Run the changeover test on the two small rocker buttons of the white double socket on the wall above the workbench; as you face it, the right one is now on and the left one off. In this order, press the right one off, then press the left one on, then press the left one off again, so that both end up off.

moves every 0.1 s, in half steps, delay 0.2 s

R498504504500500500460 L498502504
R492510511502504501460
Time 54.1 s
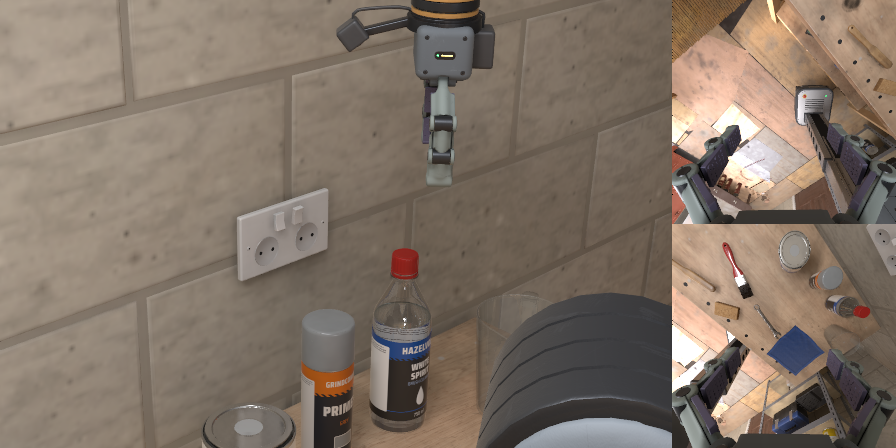C524 R527600509500600500503500600106e607554510 L519601310500600500503500600106e597532297

R481520526506510506460
R466536547511520508500
R450550569518528514460
R442560583520532518460
R439564590523534521460
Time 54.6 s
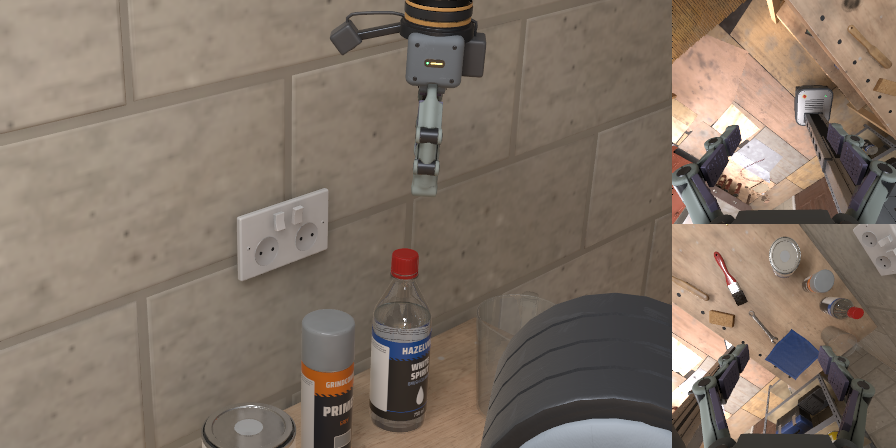C524 R522604515496600506513495599075e605557511 L519601310500600500503500600106e597532297

R440564591522536523460
R442564592524536524460
R445564591524536524460
R449564591523534526467
R451564592523532526500
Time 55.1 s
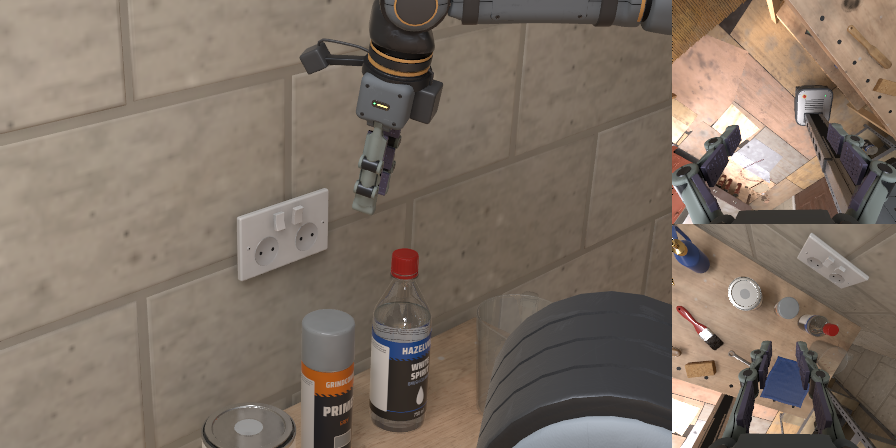C524 R510618534485596524540484590018e599563514 L519601311500600500503500600106e597532297

R453564593523532528500
R458562588523530528500
R463556582521526529500
R470548570516520525500
R476538558514516521500
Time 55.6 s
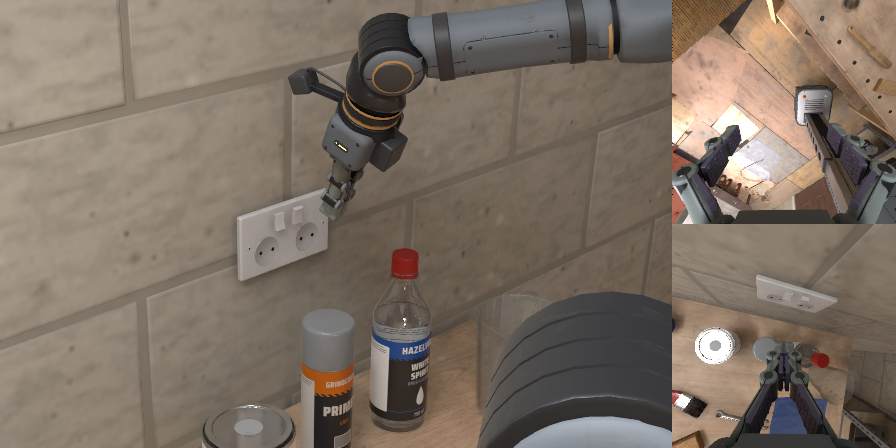C524 R501630553475586543563481575000e594568515 L519601311500600500503500600106e597532297

R483526536509510514500
R490514519
hold
hold
hold
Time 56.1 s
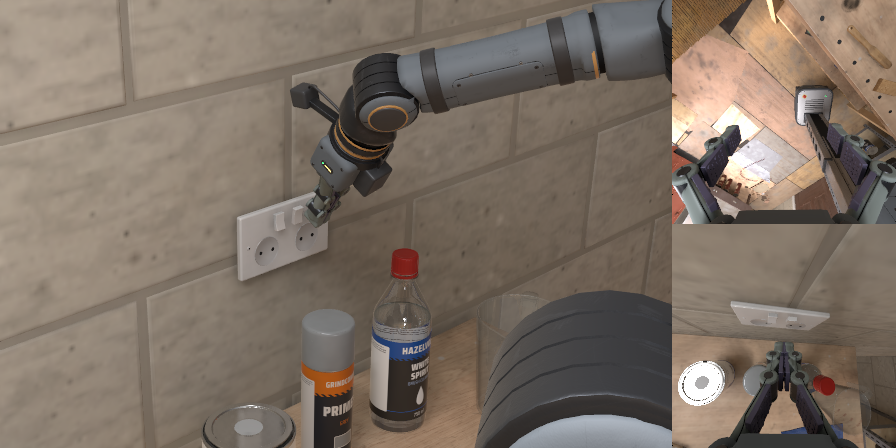C524 R498635560470581550570483569000e591569515 L519601311500600500503500600106e597532297

hold
hold
hold
R496506503
R496508503
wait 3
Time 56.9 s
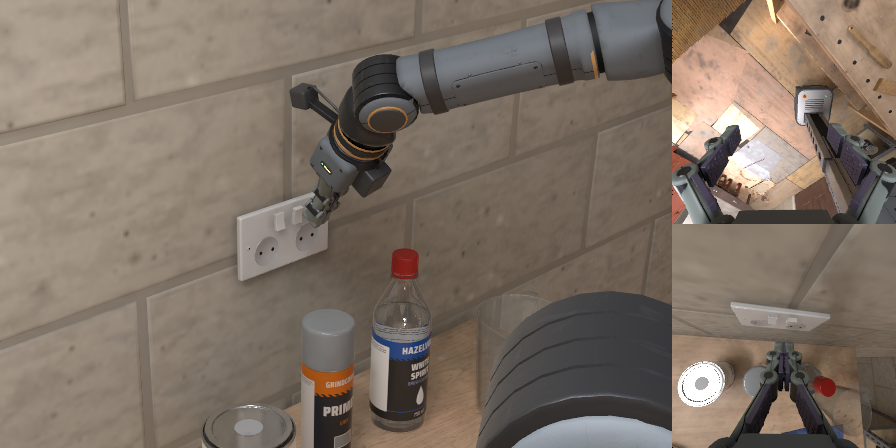C524 R498636560470581551570483569000e591569515 L519601311500600500503500600106e597532297

R497508514
R496514525
R494518533
R492518532
R489514528
R489510526
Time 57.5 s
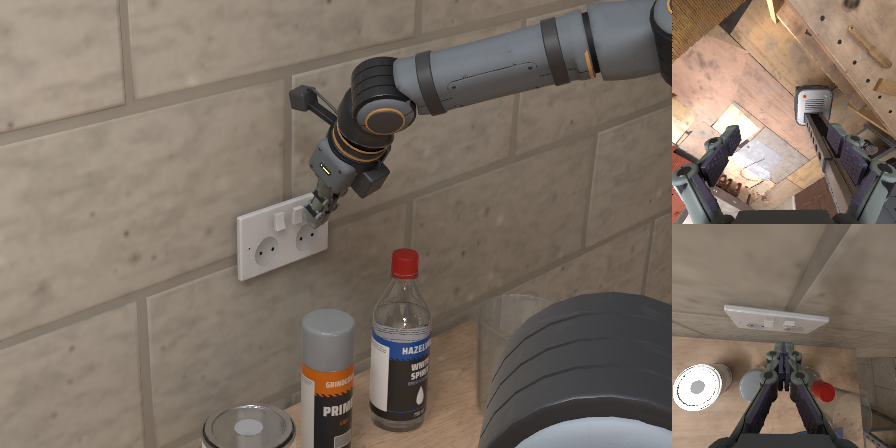C524 R497638564470581550570483569000e588568514 L519601311500600500503500600106e597532297

R486506522
R486504518
R484504517
R485504515
R484504517
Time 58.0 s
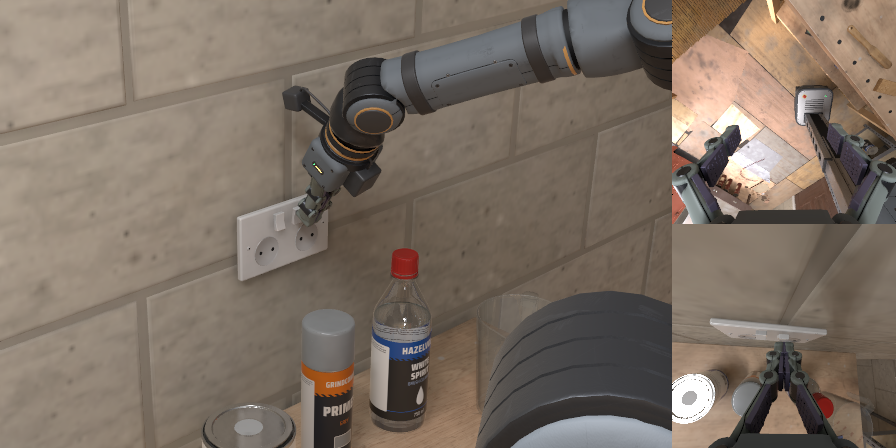C524 R495639569470581550570483569000e582567512 L519601311500600500503500600106e597532297

R485506515502500501500
R494506508
R501506498
R502510488
R500514479
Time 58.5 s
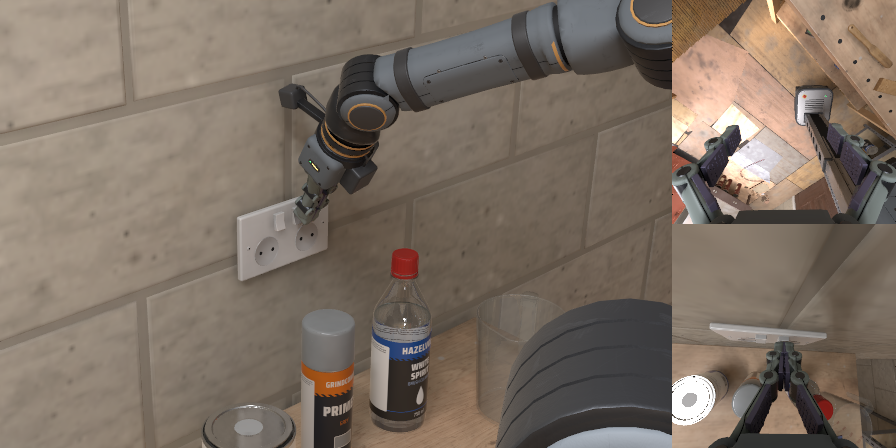C524 R494639569471581551570482569000e581567511 L519601310500600500503500600106e597532297

R491520470
R481522467
R476524473
R474520484
hold
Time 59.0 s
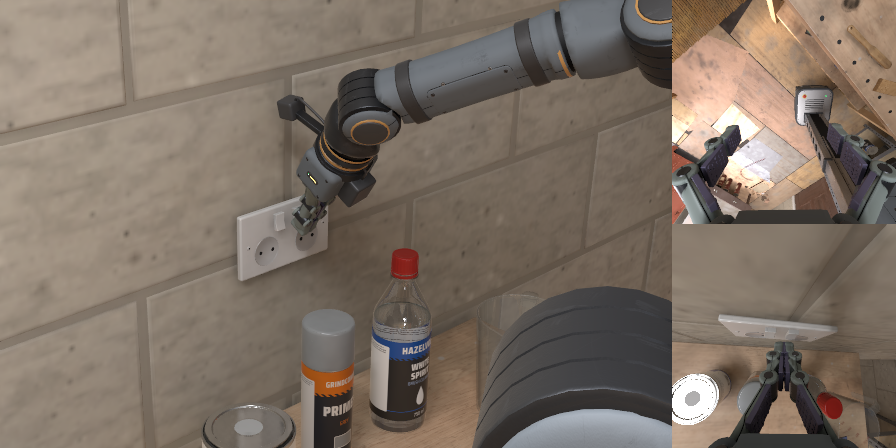C524 R493642564470580551570482569000e579566510 L519601311500600500503500600106e597532297

hold
hold
hold
hold
hold
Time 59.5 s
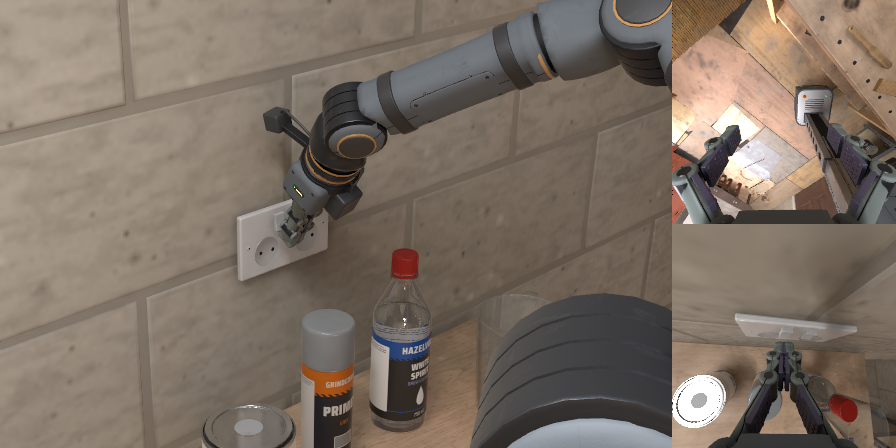C524 R490643563470581551570482569000e577565509 L519601311500600500503500600106e597532297

hold
R492506507
R488506514
R484504517
R484504517
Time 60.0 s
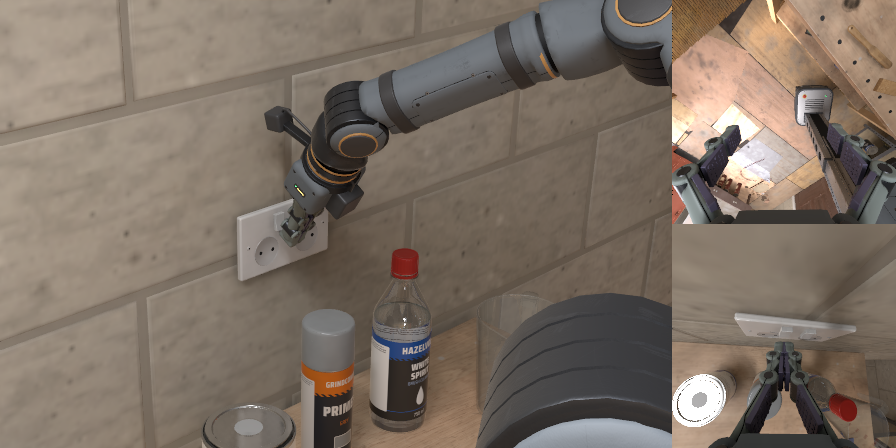C524 R490643563470581551570483569000e575565508 L519601310500600500503500600106e597532297

R485502515
hold
R494502508
R503502499
R508494493
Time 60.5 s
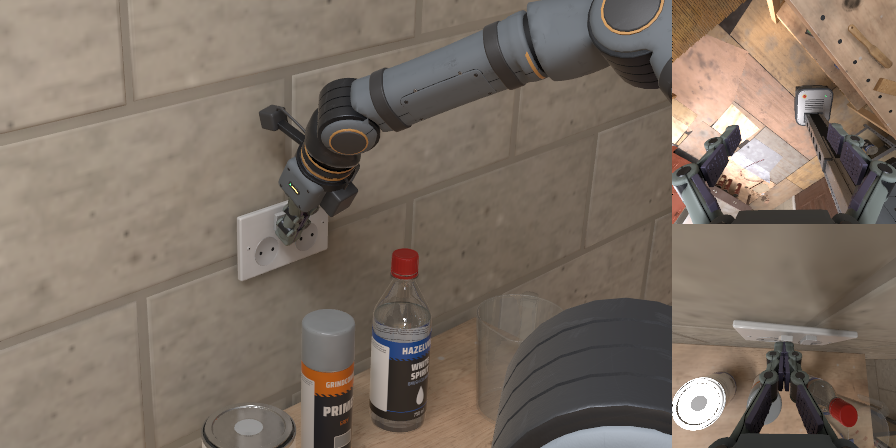C524 R489643564471581550570483569000e573566507 L519601310500600501503499600106e597532297

R510486490
R507478490
R502476496
R499484502
hold
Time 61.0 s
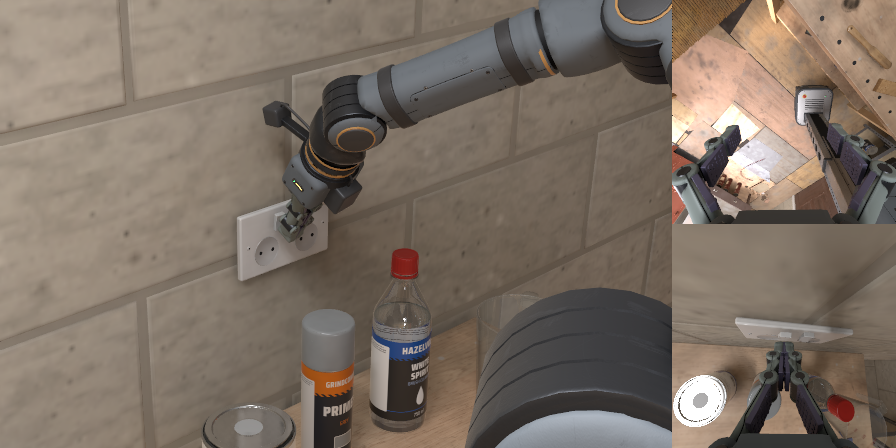C524 R490640563470581551570483569000e578564509 L519601311500600500503500600106e597532297

hold
hold
hold
R494504506 L499502502
R490504510
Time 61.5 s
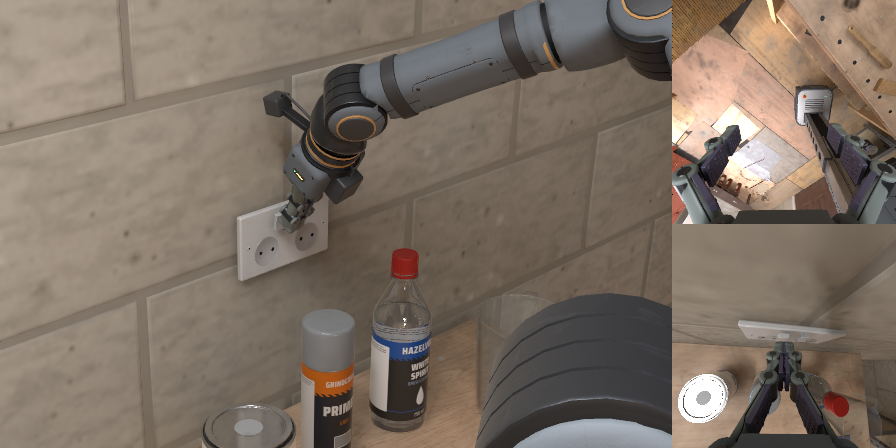C524 R490639563470581551570483569000e578564509 L519601311500600500503500600106e597532297

R486504513
R486504513
R485504515
R487504516
hold
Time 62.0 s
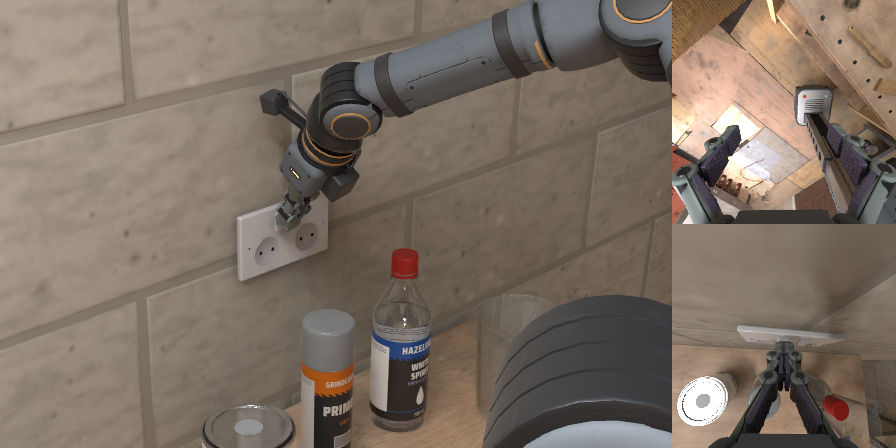C524 R489639564470581551570482569000e574564507 L519601310500600500503500600106e597532297

hold
hold
R495506504
R506504494502500501540
R515496481499496497540
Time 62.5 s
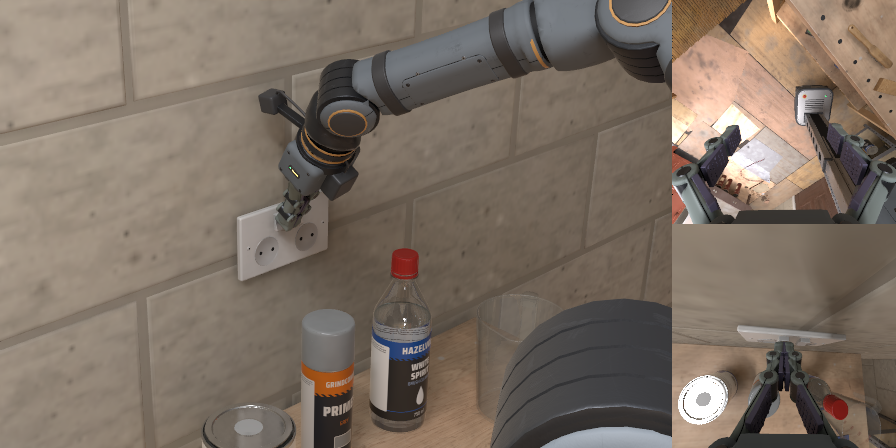C524 R489639564471581550570483569000e574564507 L519601310500600500503500600106e597532297

R524486467495494493540
R533466450491488486540
R545454436487484482540
R552448428484480478540 L501502498
R552452428484478478540
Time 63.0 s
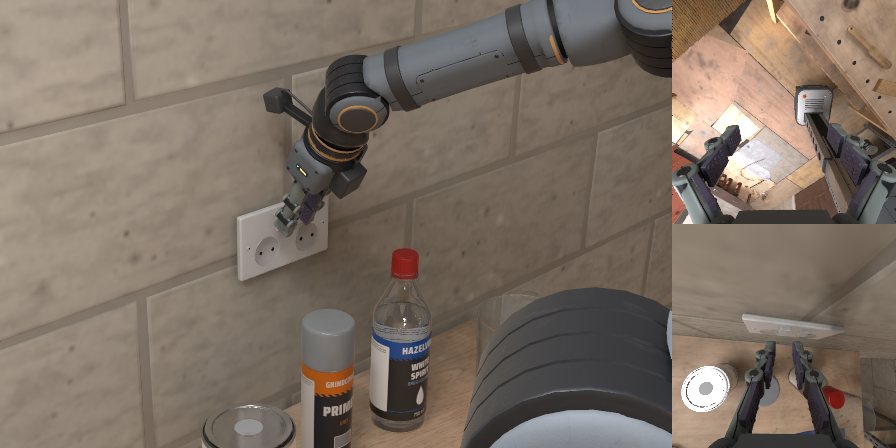C524 R493635558472584547566481573036e584562511 L518601311500600500503500600106e597532297

R548456435484480480540
R544462442485482481534
R536470453488484484500 L498502504
R529478463490488488500
R518488480
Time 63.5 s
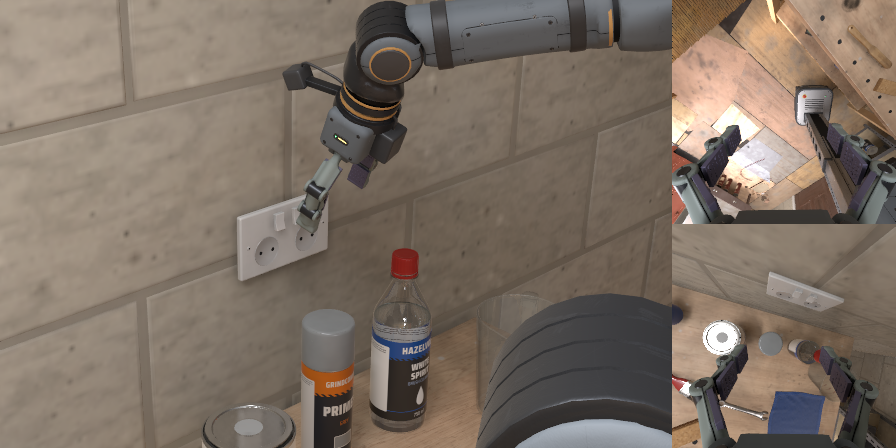C524 R504624543479592534552481583104e596564514 L519601311500600500503500600106e597532297

hold
hold
hold
hold
R499504502
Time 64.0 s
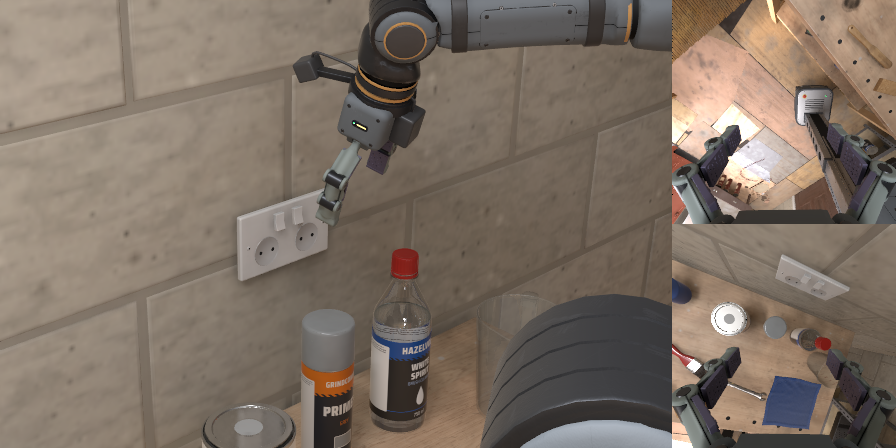C524 R507621540481593530548482586106e598565515 L519601310500600500503500600106e597532296

hold
hold
hold
hold
hold
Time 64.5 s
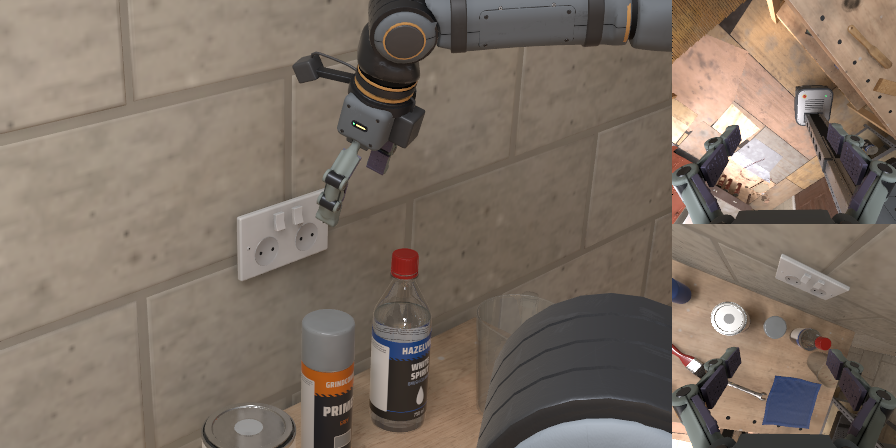C524 R507621540481593530548482586106e598565515 L519601310500600500503500600106e597532297

hold
hold
hold
hold
hold
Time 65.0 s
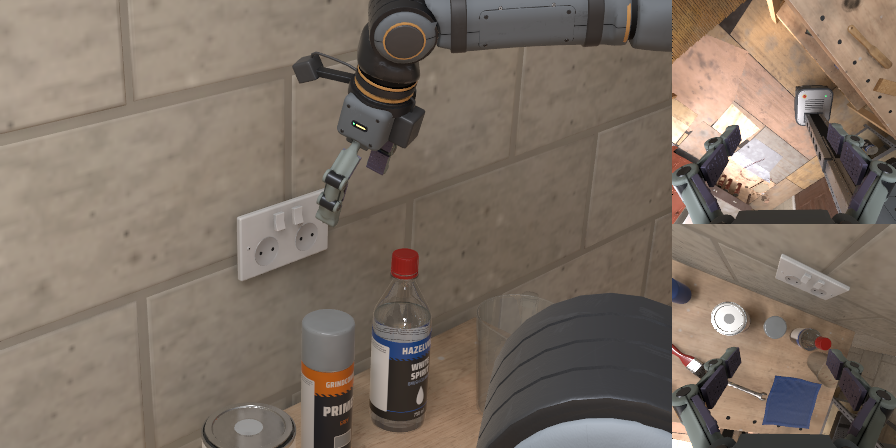C524 R507621540481593530548482586106e598565515 L519601310500600500503500600106e597532297

hold
hold
hold
hold
hold
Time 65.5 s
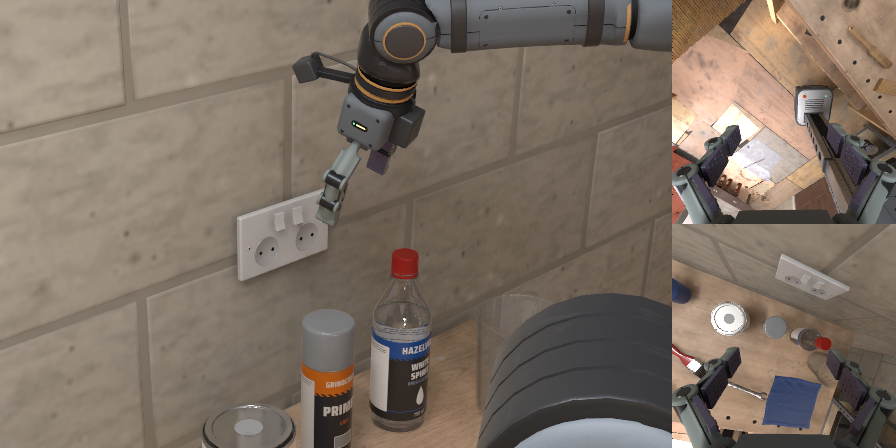C524 R507621540481593530548482586106e598565515 L519601310500600500503500600106e597532297

done
